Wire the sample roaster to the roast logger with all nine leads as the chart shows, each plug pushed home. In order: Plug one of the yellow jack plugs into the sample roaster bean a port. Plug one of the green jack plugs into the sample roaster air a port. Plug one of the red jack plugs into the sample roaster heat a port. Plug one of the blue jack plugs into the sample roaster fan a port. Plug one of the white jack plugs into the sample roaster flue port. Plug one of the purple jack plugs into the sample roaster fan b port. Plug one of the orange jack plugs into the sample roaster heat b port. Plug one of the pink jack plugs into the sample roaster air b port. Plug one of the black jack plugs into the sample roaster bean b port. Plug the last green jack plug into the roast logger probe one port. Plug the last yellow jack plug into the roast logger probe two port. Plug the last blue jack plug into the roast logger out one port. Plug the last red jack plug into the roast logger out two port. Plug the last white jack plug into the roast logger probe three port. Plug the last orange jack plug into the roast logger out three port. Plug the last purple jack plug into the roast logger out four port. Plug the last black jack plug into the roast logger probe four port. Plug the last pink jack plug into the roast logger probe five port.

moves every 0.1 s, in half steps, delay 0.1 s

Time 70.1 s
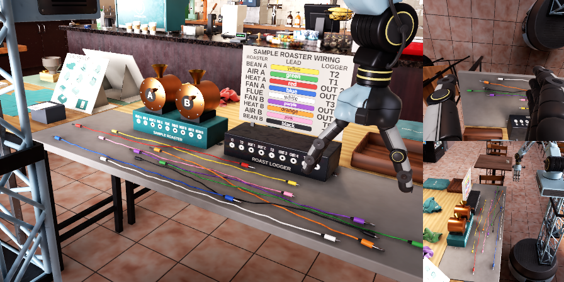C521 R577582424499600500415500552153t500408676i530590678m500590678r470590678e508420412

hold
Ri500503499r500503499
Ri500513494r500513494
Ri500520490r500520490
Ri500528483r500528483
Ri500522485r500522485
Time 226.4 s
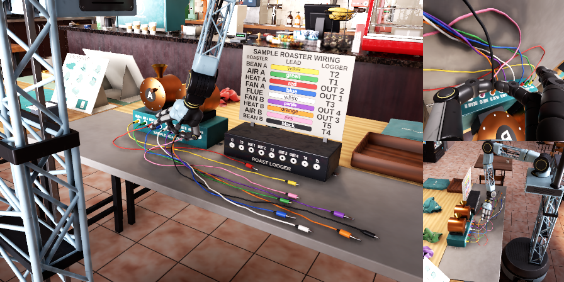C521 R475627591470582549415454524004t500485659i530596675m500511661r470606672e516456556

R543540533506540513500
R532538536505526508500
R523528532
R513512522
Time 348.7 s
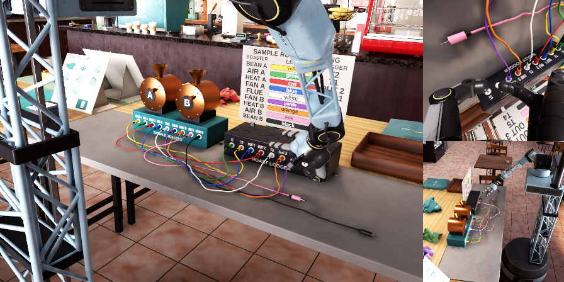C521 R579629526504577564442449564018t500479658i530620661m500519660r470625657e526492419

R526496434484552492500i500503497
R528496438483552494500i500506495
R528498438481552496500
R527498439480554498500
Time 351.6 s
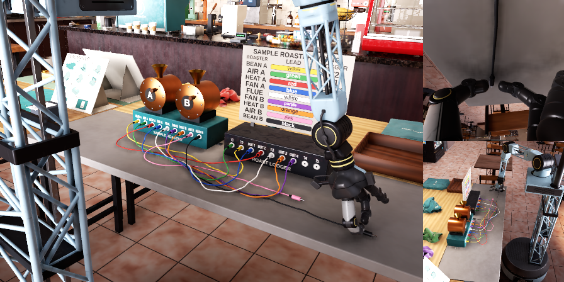C521 R607643467538591482558492581017t500479658i530625657m500519660r470625657e544472485

hold
hold
hold
hold
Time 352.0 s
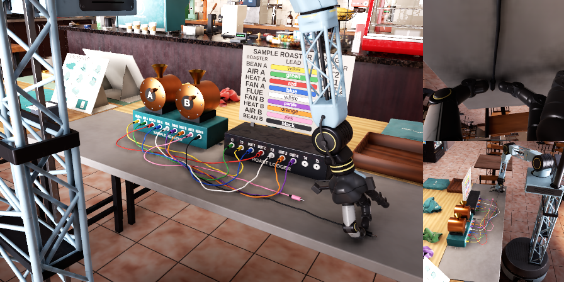C521 R608646466538591482558492581017t500479658i530625657m500519660r470625657e543474484

Rt500501500m500498500
Rt500505500m500495500
hold
Rm500495500
Rt500504500m500495500
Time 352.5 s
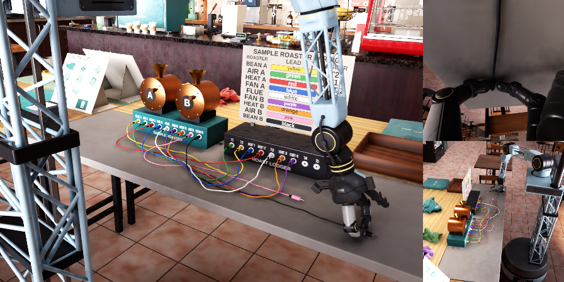C521 R608646466538591482558492581010t500483658i530625657m500515660r470625657e544474484

Rm500495500
Rt500504500m500495500
Rt500501499m500497498
Rt500505496i500497503m500491494r500497502
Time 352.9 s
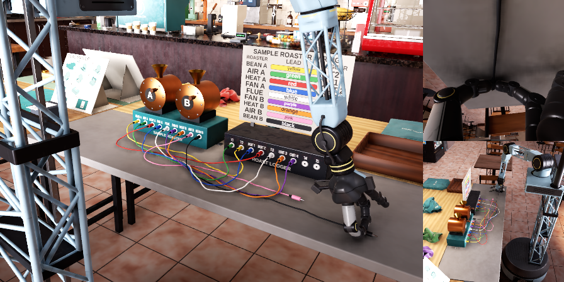C521 R608646466538591482558492581004t500485659i530625657m500512661r470625657e544474484

Rt500508494i500493506m500485490r500493506
Rt500510493i500491508m500483489r500493506
Rt500511493i500492506m500482489r500492506
Ri500492506r500492506
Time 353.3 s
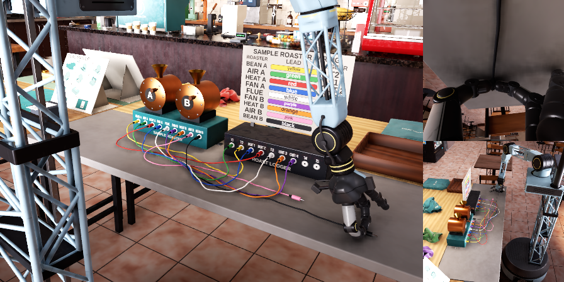C521 R608646466538591482558492581004t500484658i530618663m500512660r470618662e544474484

Ri500493505r500492506
Ri500495504r500492505
Rr500492505
Rr500493504
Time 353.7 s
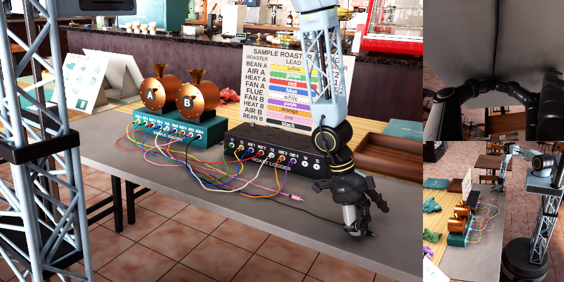C521 R608646467538591483558491581004t500484658i530612668m500512660r470608670e544473482

Ri500496503r500492504
R498494499t500514491m500478486
R500480500t500515490m500477485r500494503
R500458500r500494502
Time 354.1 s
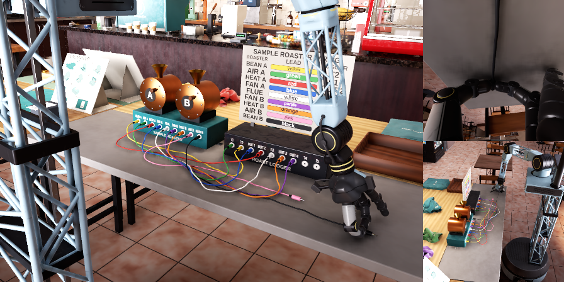C521 R608645466538591483558491581004t500484659i530610669m500512660r470600674e544473482

R500436500m500476484
R489434507502494501500
R471452522505482499500
R454472533507470497500
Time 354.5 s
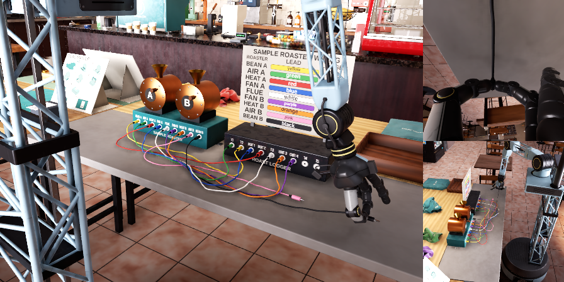C521 R607634468539591484556491583004t500484659i530608671m500511660r470594676e544462482

R449480539510462494500
R451480543512456496500
R450482540515452495500
R453486540516450496500
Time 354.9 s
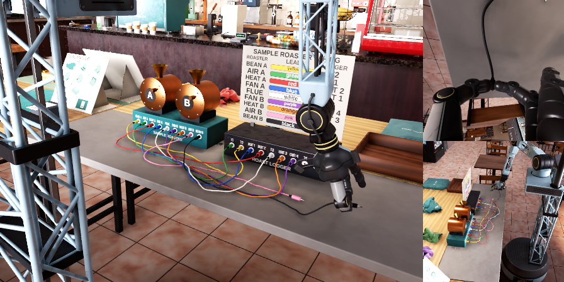C521 R598630475543590498536485592004t500484659i530607671m500511660r470594676e542456460

R452490537520448498500
R454492538519446500500
R453494535518446501500
R458496535518446501500
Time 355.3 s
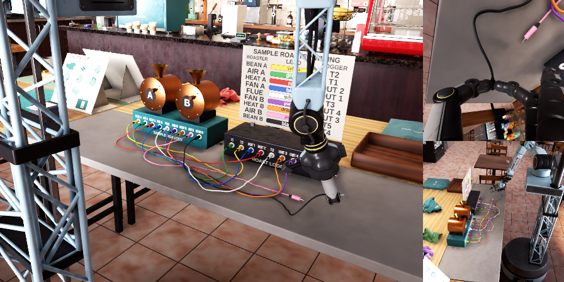C521 R587628485540588525497474596004t500484659i530607671m500511660r470594676e536457436

R458498535519448504500
R457500533518448506500
R456502534516446508500
R457506537516446508500e443592419
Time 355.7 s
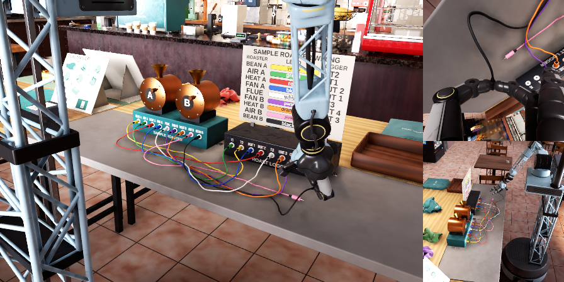C521 R578627492524585546465463586004t500484659i530607671m500511660r470594676e527467415

R456510539517448510500e458590449
R454512542516448512500e472586476
R452516546513450513500e487578499
R451518547510454511500
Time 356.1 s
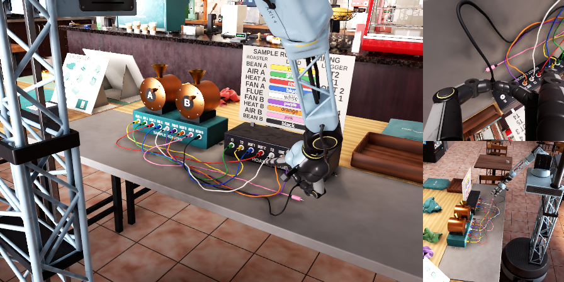C521 R569629501499581559440452564004t500484659i530607671m500511660r470594676e519482405

R454520542508464510500
R462516536505474508500
R476510521502486504500t500516489m500477485
hold
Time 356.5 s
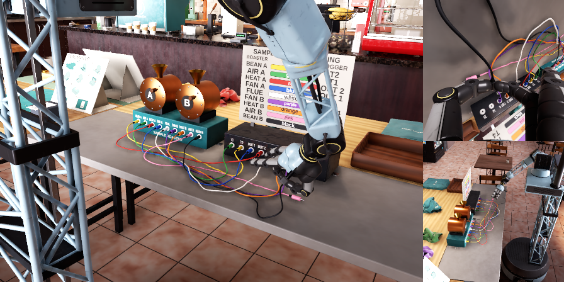C521 R560632509481577560430446547004t500484659i530607671m500511660r470594676e520493408

hold
hold
hold
R513498522
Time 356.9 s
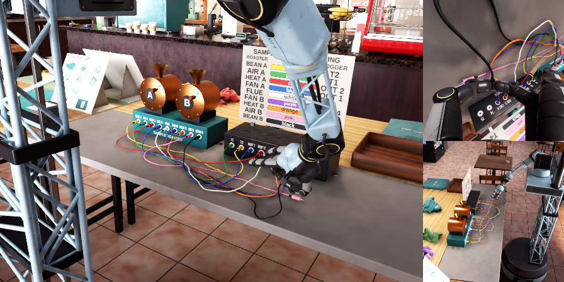C521 R559632509480577560430446546004t500484659i530607671m500511660r470594676e520493409

R525496543
R542494570
R553494583499500502500
R557498592
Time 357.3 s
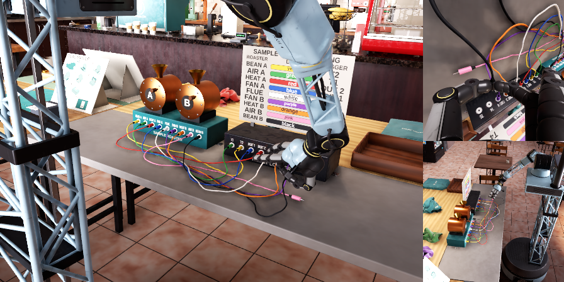C521 R565631519480577560430446546004t500484659i530607671m500511660r470594676e524494415

R555504591502500501500
R547516577
R539524560
R526522541
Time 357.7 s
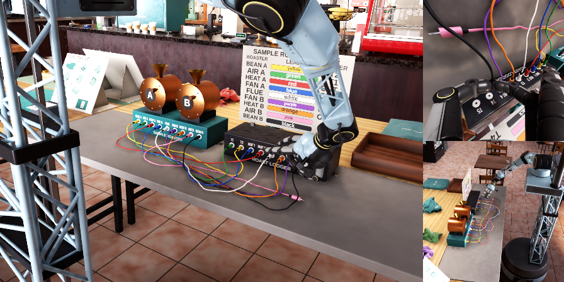C521 R576633535478576561430444545004t500484659i530607671m500511660r470594676e530500432

R517512526
R507504511
hold
R500500500
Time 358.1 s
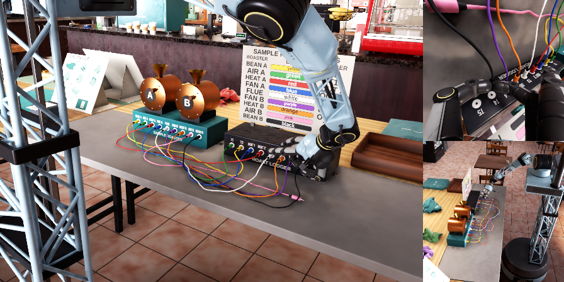C521 R579636540479577561430445545004t500484659i530607671m500511660r470594676e532504439

hold
hold
R503498502501502498500
R508496507501504498500
R508496510503504499500
